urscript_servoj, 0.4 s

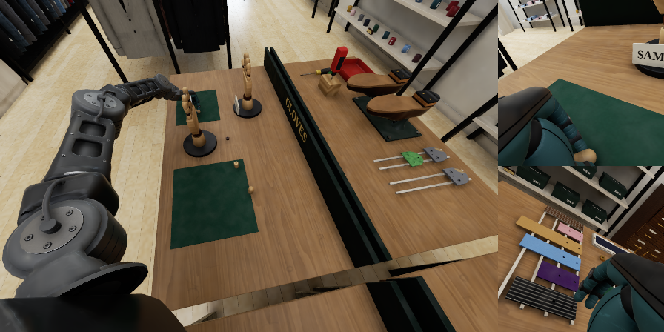R joints 36 106 -28 131 -110 78 -103, 422 -458 983, 0 1 -100, 76 -65 0, 56, tips 15 11 124, 24 82 125, 6 82 125, -10 41 66. L joints 78 80 -116 39 156 -36 -33, 448 824 759, 16 -22 -96, -83 -55 -1, 4, tips 16 -33 124, 16 -60 125, 6 -44 69, -10 -40 60. Torso joints 228. Base. Head 53 56. Camera 203 57 1380, 34 45 -83, 80 -60 0
servoj([0.6239, 1.8503, -0.4804, 2.2786, -1.9142, 1.3607, -1.7971]) # right
rq_move(107) # right
set_thumb([0.015, 0.011, 0.124]) # right
set_index([0.024, 0.082, 0.125]) # right
set_middle([0.006, 0.082, 0.125]) # right
set_ring([-0.010, 0.041, 0.066]) # right
servoj([1.3687, 1.3972, -2.0250, 0.6816, 2.7237, -0.6304, -0.5687]) # left
rq_move(244) # left
set_thumb([0.016, -0.033, 0.124]) # left
set_index([0.016, -0.060, 0.125]) # left
set_middle([0.006, -0.044, 0.069]) # left
set_ring([-0.010, -0.040, 0.060]) # left
set_torso([0.228])
set_base([0.000, 0.000, 0.0000])
set_head([0.9263, 0.9792])

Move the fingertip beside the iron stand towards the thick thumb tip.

servoj([0.6239, 1.8497, -0.4846, 2.2796, -1.9177, 1.3584, -1.7949]) # right
servoj([1.3172, 1.3973, -1.9570, 0.6772, 2.6997, -0.6327, -0.5621]) # left
rq_move(253) # left
set_thumb([0.016, -0.044, 0.121]) # left
set_index([0.017, -0.051, 0.122]) # left
set_middle([0.006, -0.044, 0.064]) # left
set_ring([-0.010, -0.041, 0.057]) # left
set_torso([0.234])
set_base([0.000, 0.000, 0.0001])
